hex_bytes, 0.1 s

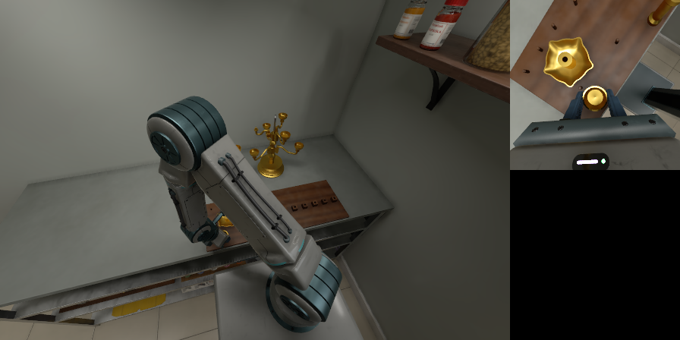R -130 743 305, 21 94 27, 79 0 -61, 42. Base. Camera 783, 0 75 66, 100 0 0

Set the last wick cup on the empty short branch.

82B7FF788800800800B5F800800800
